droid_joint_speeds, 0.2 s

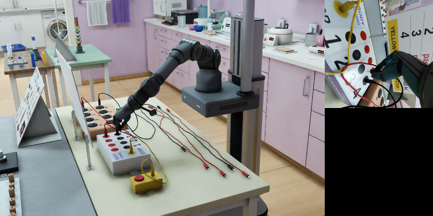R joints -43 61 -13 54 -40 49 41, 611 260 872, 9 -50 -86, 98 18 0, 2, tips 13 29 105, 13 48 107, 5 37 54. Torso joints 520. Base. Camera 937 1651 1456, -33 -88 -34, -93 36 -4

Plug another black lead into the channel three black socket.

[-0.01, 0.02, 0.00, -0.02, 0.00, 0.01, 0.01, 1.00, 0.000, 0.000, 0.000, 0.000, 0.000, 0.000, 0.000, 0.000, 0.000, 0.000, 0.000, 0.000, 0.00]
